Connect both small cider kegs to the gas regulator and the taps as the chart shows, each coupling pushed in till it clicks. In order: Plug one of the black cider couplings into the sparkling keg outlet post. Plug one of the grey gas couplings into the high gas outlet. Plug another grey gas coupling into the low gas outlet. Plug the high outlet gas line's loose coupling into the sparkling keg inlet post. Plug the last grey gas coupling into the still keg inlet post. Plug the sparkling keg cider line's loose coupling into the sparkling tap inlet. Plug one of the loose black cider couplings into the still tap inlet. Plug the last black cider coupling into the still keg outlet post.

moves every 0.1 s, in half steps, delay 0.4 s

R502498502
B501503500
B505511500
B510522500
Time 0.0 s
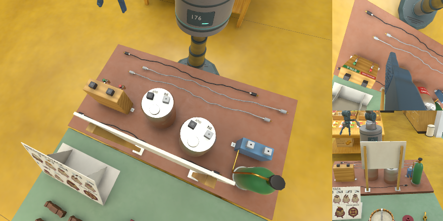C570 R443635418500600500598500479090e504509457

R510496498 B516532500
B520541500
B523549499
B526556499
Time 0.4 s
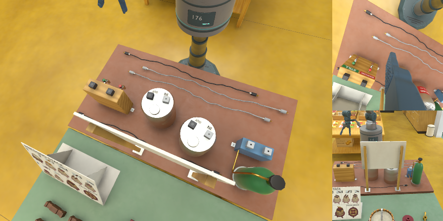C570 R445636417501600500598499479090e506509456

B528559499
B528561500
B528560500
B527557500
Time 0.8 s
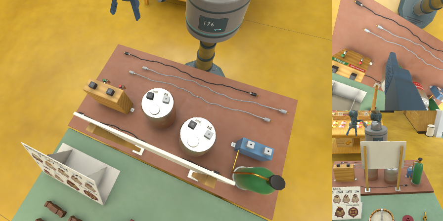C570 R462635404500600501598500479090e521509444

B525552500
B522546500
B518538499
B513528499
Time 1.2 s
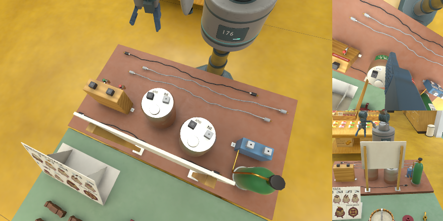C570 R484635387500600501598500479090e542509427

B507516500
hold
hold
hold
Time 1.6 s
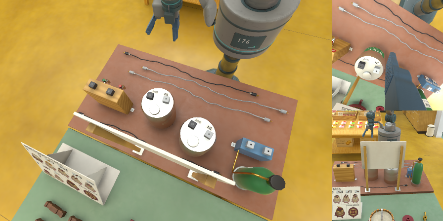C570 R500635374500600501598500479090e559509414

hold
hold
hold
hold
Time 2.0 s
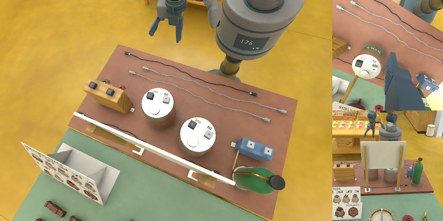C570 R502635373500600500598500479090e563509411

hold
hold
R504502502
R504512502e498516498
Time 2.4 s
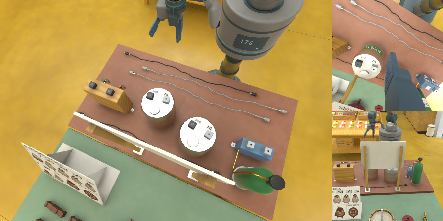C570 R502635373500600501598500479090e563509411

R502522502e498526498
R502528502e500536500
R502532502e500540500
R504542502e498546498
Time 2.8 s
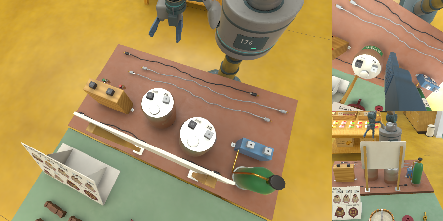C570 R502636373500600501598500479090e563509411

R504550502e494548496
R504552502e492548494
R502546502e494546496
R502540502e498544498
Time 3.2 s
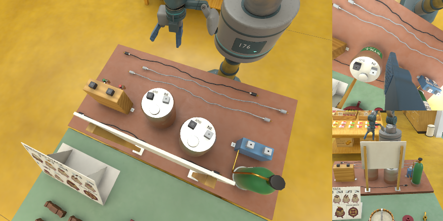C570 R502643373500600501598500479090e563516411

R502540502e498544498
R504536502e500542500
R504538502e498542498
R502538502e498542498
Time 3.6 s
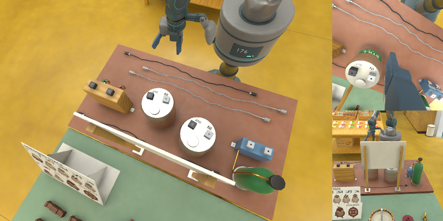C570 R502655373501600501598500479090e562526411

R502540502e496544498
R502538500e498544498
R504538502e500542498
R502536502e500542500
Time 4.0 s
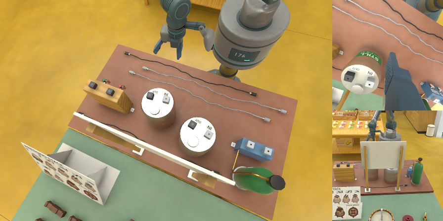C570 R502663373500600501598500479090e562535411

R502540502e498544498
R502542502e496544498
R504540502e498542498
R502536502e500542500
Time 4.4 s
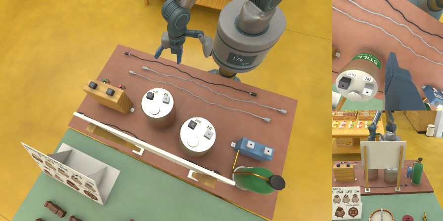C570 R502672373500600501598500479090e562544411

R502538502e500544498
R502540502e498544498
R502540500e498544498
R502540500e498544498
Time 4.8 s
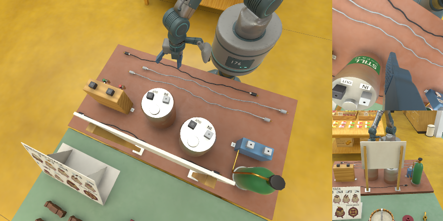C570 R502681373501600501598500479090e562553411

R504538502e500544498
R504538502e500542500
R502540502e498544498
R502542502e496544498
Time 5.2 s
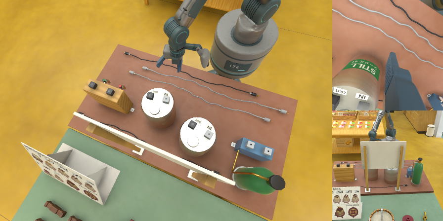C570 R502690373500600501598500479090e562562411

R502540502e498542498
R502534502e500540500
R502528502e504540502
R502520502e504534502
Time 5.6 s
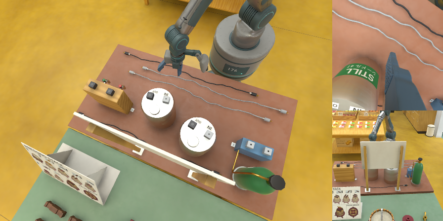C570 R502699373500600501598500479090e562571411

R502512500e502522500
R502504500
hold
hold
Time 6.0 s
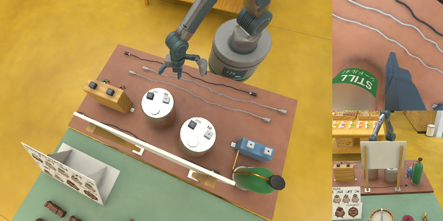C570 R502707373500600501598500479090e563579411

R521490487498496502460
R541480468494492502460
R560472443490488504460
R565468425488484505467
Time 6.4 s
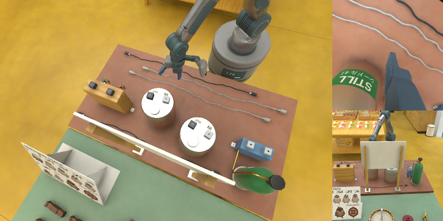C570 R502708373500600501598500479090e563582411

R568466415486480505500
R568466413484478507500
R573466417482478507500
R575464421482476509500
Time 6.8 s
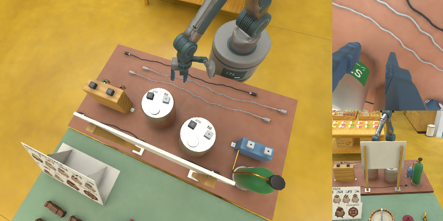C570 R511704364498600496599501486044e569580412

R575464421482476509500
R573466417482476509500
R568470413480476511500
R566472409481474513500
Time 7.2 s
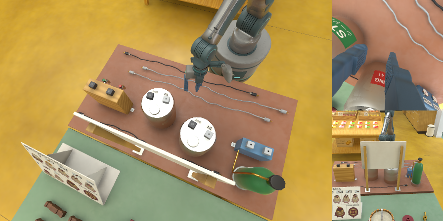C570 R526697347495599485600506501038e579577413

R562476407483474513500
R558478403483476513500
R556480400485478513500
R556480398485480513500
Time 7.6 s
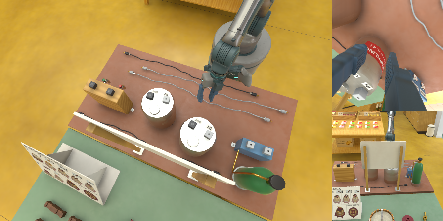C570 R541691329490595472597515517038e587575414

R552484396485482513500
R546486398486482511500
R532490413490486508500
R519494433492490506500
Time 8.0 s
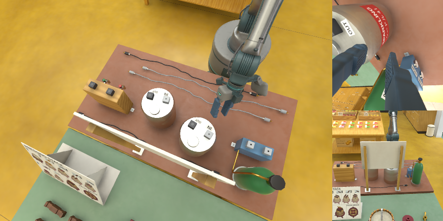C570 R553687309487591460591527531038e590576410

R508496464
R501496488
hold
hold
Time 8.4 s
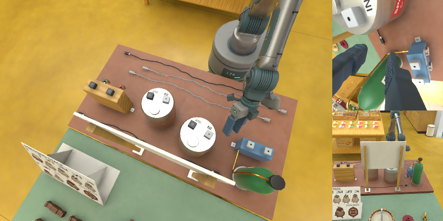C570 R562685289485586452585536538038e591579400

hold
hold
hold
R500496504
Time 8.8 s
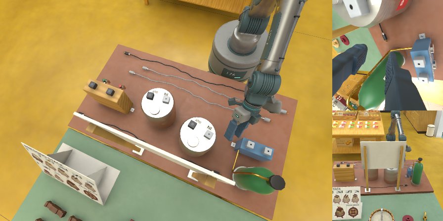C570 R562685286485585450584537539038e590580397

hold
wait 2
R495502482504494500500
R488506462508488500500
R482516445514482501500
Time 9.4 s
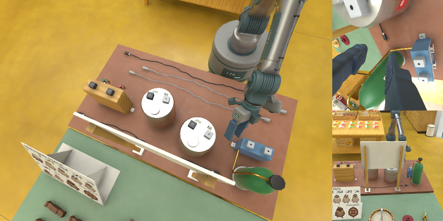C570 R562684286485585450584537539038e590580397

R479522439518476501500
R479528439520472501500
R480534445520472501500
R482540453520472501500
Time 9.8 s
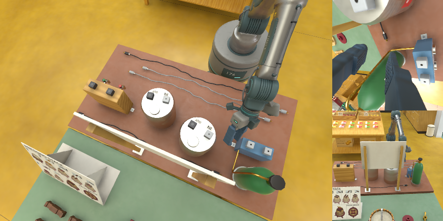C570 R561686280488587453582536545038e589581393

R482542457520472501500
R484546461520472501500
R484552465520472499500
R487558469520472501500
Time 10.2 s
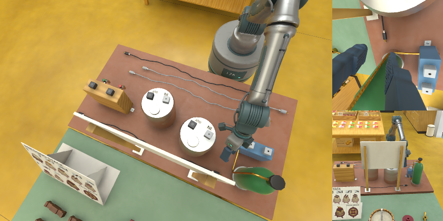C570 R557693268495594466570527566038e583592376

R487564471520472501500
R491570472520472501500
R491578476516476501500
R493584480510486502500
